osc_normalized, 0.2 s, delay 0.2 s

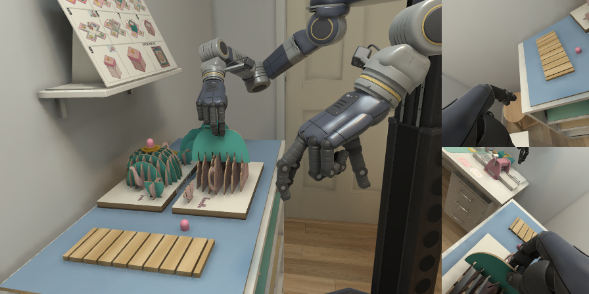R 467 -98 190, -1 4 -100, 37 93 3, 0, tips 16 42 124, 21 56 125, 4 54 122, -10 41 66, -22 39 60. L 434 360 223, 0 -1 -100, -99 17 0, 96, tips 15 12 123, 24 -105 125, 6 -106 126, -10 -40 66, -21 -39 60. Base. Camera 682 744 436, -23 -92 -32, -96 26 -6

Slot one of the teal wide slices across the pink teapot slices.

[-0.003, -0.002, -0.113, 0.000, 0.000, 0.000, 1.00, 0.000, 0.000, 0.000, 0.000, 0.000, 0.000, 0.000, 0.000, 0.000, 0.000, 0.000, 0.000, 0.000, 0.000, 0.000, 0.000, 0.000, 0.000, 0.000, 0.000, 0.000, -1.00, 0.000, 0.000, 0.000, 0.000, 0.000, 0.000, 0.000, 0.000, 0.000, 0.000, 0.000, 0.000, 0.000, 0.000, 0.000, 0.000, 0.000, 0.000]
